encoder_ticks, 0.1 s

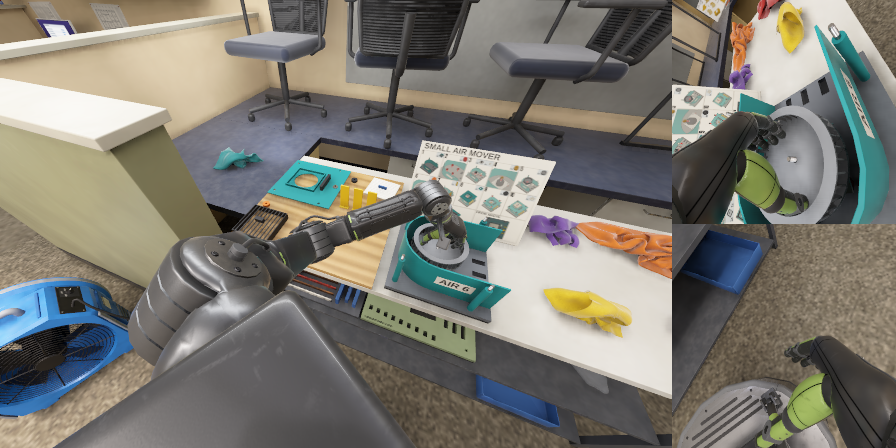R joints -31 14 1 63 85 -17 0, 141 -260 500, 16 70 -69, 54 -65 -53, 96, tips 15 -12 123, 21 106 124, 4 106 125, -13 107 122, -28 104 102. L joints 41 27 -34 86 39 -74 -17, 585 196 884, 9 22 -97, -76 65 8, 78, tips 15 0 125, 21 -95 125, 4 -93 125, -13 -94 121, -27 -93 108. Torso joints 455. Base. Head 50 47. Camera 72 62 1424, 44 53 -73, 77 -64 0
1696,2205,2054,2765,3011,1852,2053,96,15,-12,123,21,106,124,4,106,125,-13,107,122,-28,104,102,2519,2359,1665,3024,2494,1211,1859,78,15,0,125,21,-95,125,4,-93,125,-13,-94,121,-27,-93,108,455,0,0,2048,2620,2578

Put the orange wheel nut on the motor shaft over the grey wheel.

1696,2205,2054,2765,3011,1853,2053,96,15,-12,123,21,106,124,4,106,125,-13,107,122,-28,104,102,2540,2378,1681,3066,2508,1157,1881,78,15,0,124,21,-93,126,4,-93,125,-13,-94,121,-27,-95,107,455,0,0,2048,2620,2578
